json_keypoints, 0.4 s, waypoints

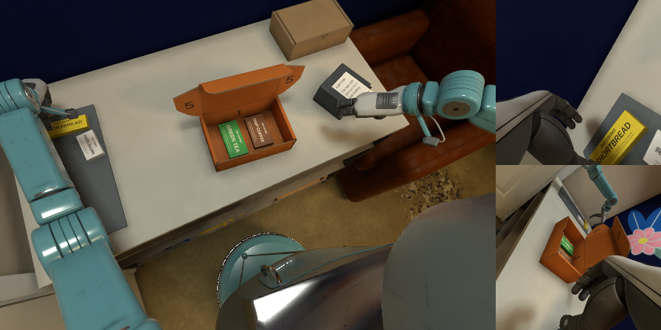R 432 -248 892, 35 -4 -94, 35 93 9, 35, tips 15 22 124, 21 72 126, 4 72 125. L 664 484 835, -1 29 -96, -100 -3 0, 64, tips 15 -7 125, 21 -86 125, 4 -86 126. Base. Camera 207 145 1454, 28 -17 -95, -30 -95 8
{"right": {"points": [390.0, -243.6, 1004.5, 422.4, -274.0, 889.7, 441.3, -223.0, 894.5], "thumb": [15.0, 22.0, 124.1], "index": [21.1, 71.5, 125.6], "middle": [4.0, 71.8, 125.3]}, "left": {"points": [665.3, 449.0, 949.5, 622.0, 482.7, 834.7, 706.3, 485.1, 834.6], "thumb": [14.8, -7.0, 124.5], "index": [21.0, -86.2, 125.5], "middle": [3.6, -86.4, 125.6]}, "base": [0.0, 0.0, 0.000]}

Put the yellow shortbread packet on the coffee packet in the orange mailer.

{"right": {"points": [390.0, -243.6, 1004.5, 422.5, -273.8, 889.7, 441.2, -223.3, 894.5], "thumb": [15.0, 22.5, 124.1], "index": [21.0, 70.4, 124.7], "middle": [3.9, 72.1, 125.5]}, "left": {"points": [657.3, 445.8, 919.5, 617.5, 480.8, 804.5, 698.3, 480.5, 804.8], "thumb": [14.8, -10.6, 124.5], "index": [21.0, -83.7, 125.5], "middle": [3.6, -85.3, 125.6]}, "base": [-0.3, -0.1, 0.000]}
